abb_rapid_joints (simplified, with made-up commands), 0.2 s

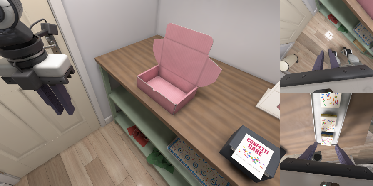R joints 76 130 -97 80 -68 98 -158, 5 -628 928, -12 41 -90, -96 -27 0, 78. L joints 116 54 -101 119 109 -92 64, 378 218 1038, 0 0 -100, 0 -100 0, 22. Torso joints 371. Base. Head 0 46. Camera 151 0 1342, 70 0 -72, 0 -100 0
T_ROB_R: MoveAbsJ [75.8,129.6,-96.6,79.7,-68.1,98.1,-158.4], v10, fine, tool0;
T_ROB_R: g_MoveTo 78.4;
T_ROB_L: MoveAbsJ [116.2,53.8,-100.9,118.9,108.6,-91.9,63.8], v10, fine, tool0;
T_ROB_L: g_MoveTo 21.6;
Set_torso [371.5];
Set_base [0.0,0.0,0.0];
Set_head [0.0,45.9];

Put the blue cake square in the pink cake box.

T_ROB_R: MoveAbsJ [77.6,128.2,-101.5,78.8,-68.5,94.3,-159.1], v150, fine, tool0;
